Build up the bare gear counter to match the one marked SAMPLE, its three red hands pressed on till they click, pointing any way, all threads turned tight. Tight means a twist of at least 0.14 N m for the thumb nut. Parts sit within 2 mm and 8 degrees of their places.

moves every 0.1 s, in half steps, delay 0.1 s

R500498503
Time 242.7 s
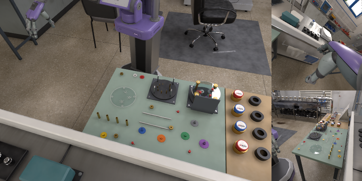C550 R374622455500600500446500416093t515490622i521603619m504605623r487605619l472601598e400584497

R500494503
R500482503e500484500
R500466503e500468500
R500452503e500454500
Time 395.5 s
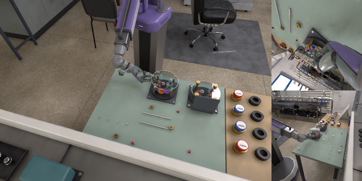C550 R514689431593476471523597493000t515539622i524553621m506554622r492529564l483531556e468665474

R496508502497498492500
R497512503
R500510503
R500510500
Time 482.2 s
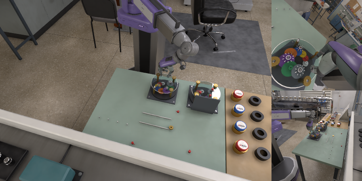C550 R531692437500600500405500530012t515524622i516565623m507537587r491532578l482532570e548638456

R488498492i499507500
R487498494i499509500
R484498497i499510500
R484498500i499512501
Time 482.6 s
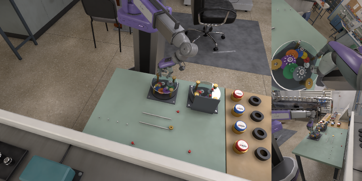C550 R530692436500600500405500530011t515524622i516563622m507537587r491532578l482532570e546639454

R483498504i499514501
R483498507i498516501
R484498512i497517501
R500498503500500500500i497518501
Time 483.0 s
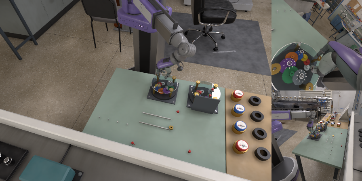C550 R527692435500600500404500530012t515524622i517565622m507537587r491532578l482532570e544638454

R506498500i497514500
Ri498505499
Ri498499500
Ri499496500
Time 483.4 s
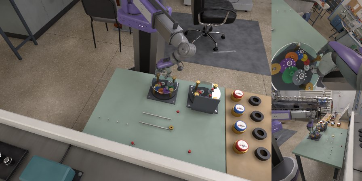C550 R528692435500600500404500529021t515523622i514583623m507537587r491532578l482532570e544638454

Ri500494500
Ri500492500
Ri500491500
Ri500489500
Ri501488500
R498500506i501487499
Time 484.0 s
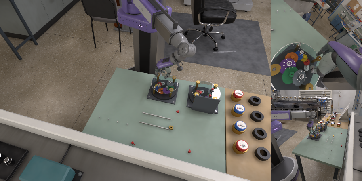C550 R527692435500600500404500529019t515523622i514578623m507536587r491532578l482532570e544639454

R495500509i501488499
R494500513
R495498514i500491499
R497498516
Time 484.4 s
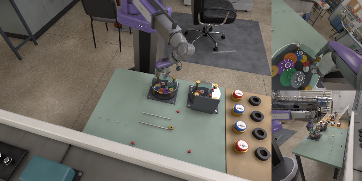C550 R526692436500600500404500529015t515524622i516570623m507536587r491532578l482532570e543639455

R498498517
R501498520i498496499
R504498522
R508498521
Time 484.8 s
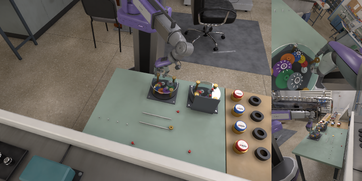C550 R525692438500600499404500529016t515524622i516572623m507536587r491532578l482532570e542639457

R510498516i499492499
R512498513
R512500511i500490499
R512500508
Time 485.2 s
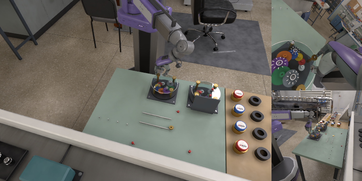C550 R527692441500600500404500529017t515524622i514574623m507537587r491532578l482532570e543639459

R511498502i500489499
R513498501500500500500
R513498498i501489499
R511498494
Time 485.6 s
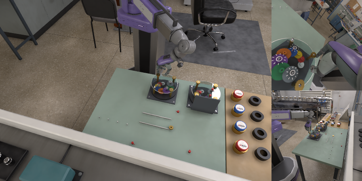C550 R529692442500600500405500530015t515524622i514571623m507537587r491532578l482532570e545639460

R511498491i501491498
R508498488i500496499
R505498488i500500499
R502498489i499506501
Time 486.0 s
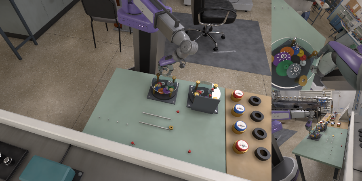C550 R531692440500600500405500530011t515524622i516562622m507537587r491532578l482532570e547639459

R501498490i499508501
R496498489
R494498489i500507501
R491500489i500508501
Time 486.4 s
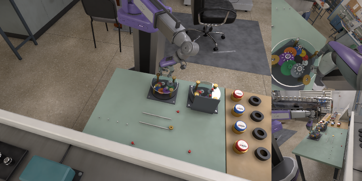C550 R532692438500600500404500530013t515524622i515566622m507537587r491532578l482532570e548639456

R488500492i500509501
R487498494i499509501
R483498495i499511501
R483498498i499512501
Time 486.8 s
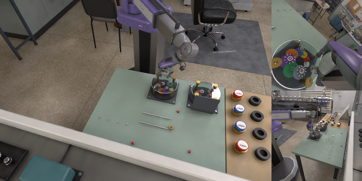C550 R531692436500600500404500530012t515524622i516565622m507537587r491532578l482532570e547639454

R480498501i499514501
R480498504i499517501
R499498502500500500500i499520501
Ri498524501
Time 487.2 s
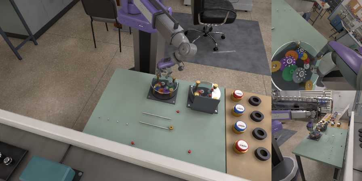C550 R529692436501600500404501530010t515524622i516560622m507537587r491532578l482532570e545639454

Ri498525501
Ri498523500
Ri498524500
Ri498524499
Ri497525499
R493500499i497526499
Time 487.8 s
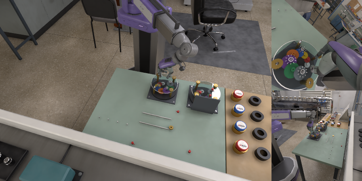C550 R530692436501600500404501529013t515524622i516566623m507537587r491532578l482532570e546638454

R492498493i497527499
R494488492
R493472496i498524498
R495458496500496500500
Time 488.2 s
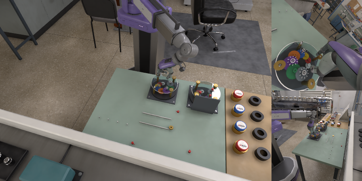C550 R530691434501600500404500529023t515524622i514587622m507537587r491532578l482532570e546638452

R499454483500488500500i500490501
R503466452499468502500i501481502
R504484416499442502500i502481502
R507494386500420500500i501488500
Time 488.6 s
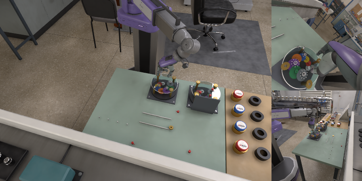C550 R530683428500600500401500515019t515523622i514579623m507536587r491532578l482532570e547632451

R506498369500408500500
R507502362497402500500
R506506359496400499500
R508528358496400499500
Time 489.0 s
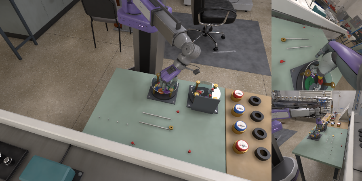C550 R532684402500600502411501454015t515524622i515571623m507537587r491532578l482532570e546632442

R508554358496400499500
R507578365496404499500
R504590371497408497500
R502576401497430497500
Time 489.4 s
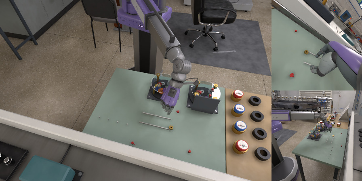C550 R534695374499600502459501409015t515524622i515571623m507537587r491532578l482532570e536640426

R500552433494454498500
R501526469494476498500
R499508492497490497500
hold
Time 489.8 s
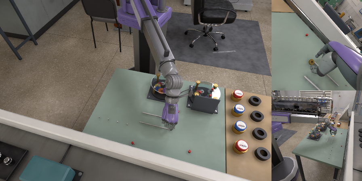C550 R534705361499600500487500401015t515524622i515571623m507537587r491532578l482532570e528650414

hold
hold
R500504500
R500510500
R502518501
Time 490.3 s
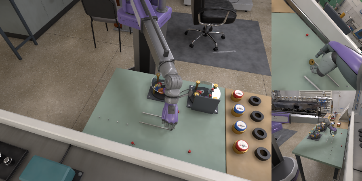C550 R534706362500600500487500401015t515524622i515571623m507537587r491532578l482532570e528651414

R500520503
R500518503
R499512502
R499506502
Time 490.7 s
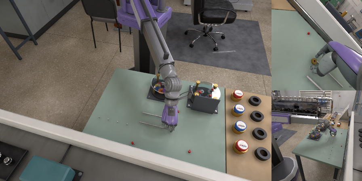C550 R534710361500600500487500401015t515524622i515571623m507537587r491532578l482532570e528655414

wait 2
Rt500502499
Rt500505500i500497500
hold
Rt500504500i500497500
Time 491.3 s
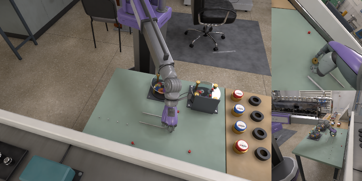C550 R534711361500600500487500401013t515525622i515570623m507537587r491532578l482532570e528656414

Rt500505500i501496500
Rt500505500i501496500
Rt500505500i501496500
Rt500505500i500495500
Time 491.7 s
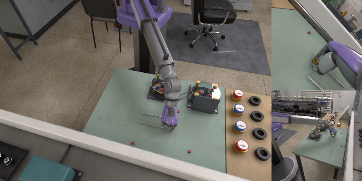C550 R534711361500600500487500401006t515530622i516566623m507537587r491532578l482532570e528655414

Rt500503499i500497500
Rt500507497i500494499m500498496r500499497l501500498
Rr500499496l502499496
R499498502t501508498i501494499m500498496r500499496
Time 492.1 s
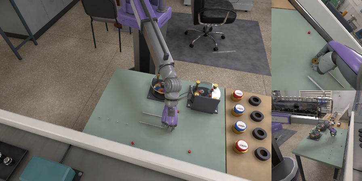C550 R534711361500600500487500401004t515531622i515564622m507536586r491532578l482532570e528655414

R499494502i501494499m500498496r500499496l501499496
R499492502m500498496r500499496l501500497
R500488503m500499496r500499496l501500497
R500476503m500499496r500499496l501500498
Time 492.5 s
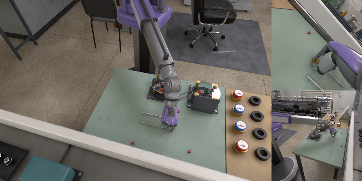C550 R534710361500600500487500401002t515531622i516563622m507533581r492530573l483531564e528655414

R499458504
R495428509m500500497r500500496l501500499
R493402520
R484386552
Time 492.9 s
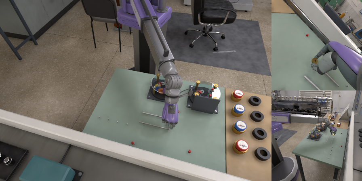C550 R534703362500600500487500401002t515531622i516563622m507533577r492529570l483531562e528649415

R473386588
R462402619
R456424635
R454460640
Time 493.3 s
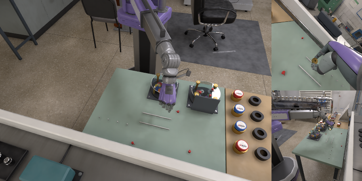C550 R529681377500600499487500401002t515531622i516563622m507533576r492530569l483531561e523630430

R453490642
R454526638
R459550626
R469552593
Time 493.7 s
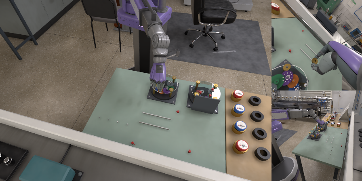C550 R520678404500600499487499401002t515531622i516563622m507533576r492530569l483531561e515627457

R480540559
R489522528
R496508510
hold
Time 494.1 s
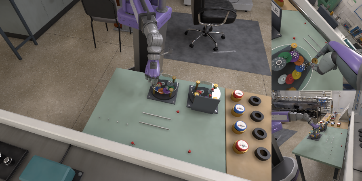C550 R516686418500600500487500401002t515531622i516563622m507533576r492530569l483531561e510634471

hold
hold
R499500502
R497504500
R497508500
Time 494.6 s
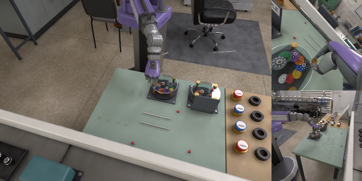C550 R516687418500600500487500401002t515531622i516563622m507533576r492530569l483531561e511634470

R497510500
R499512502
R499512502
R499510502
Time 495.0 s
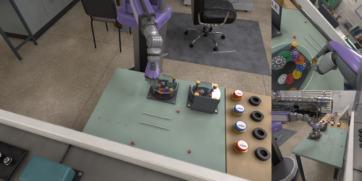C550 R516689417500600500487500401002t515531622i516563622m507533576r492530569l483531561e510636470

R499508502
R499506502
hold
hold
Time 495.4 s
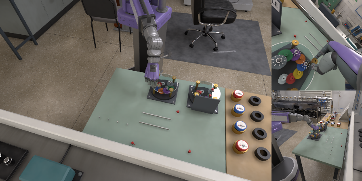C550 R516691417500600500487500401002t515531622i516563622m507533576r492530569l483531561e510638470

hold
R499498504t500504499i500497500r500500499
R501498508t499500500i500499500r500499500l501500500
R502498513t500499500i500501500r499500500l499500500
R500498516t500498500r500500499l499500500
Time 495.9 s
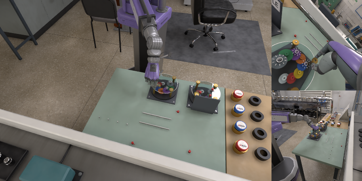C550 R516691418500600500487500401003t515532622i515566623m507533576r492529569l483530561e510638470

R495498517i500499500r500501500l501500500
R492498515t500498500l501500500
R490498515t500495500i500498500m500500501l501500501
R490498515t500493500i500499500m500501503r499501503l500501505
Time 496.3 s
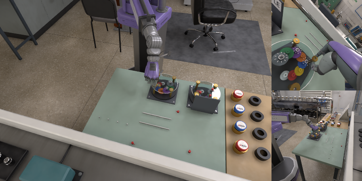C550 R515691420500600500487500401008t515530622i515572623m507533576r492530569l483530561e510638473

R491500516t500495500r499500505l500501506
R494500516i500496499m500501503r499500505l500501504
R495498514m500501503r500500505l500501502
R497498516i501492499m500501503r500501503l500501502
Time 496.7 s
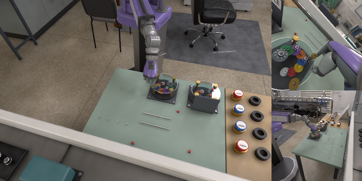C550 R514691422500600500487500401016t515524622i514576623m507534579r491530575l482531566e509638475

R500498516m500501503l500501505
R504498517i501491500m500501503r500501501
R508498515i502490500m499501503l500501502
R512500513i502489499m499501503l500500501
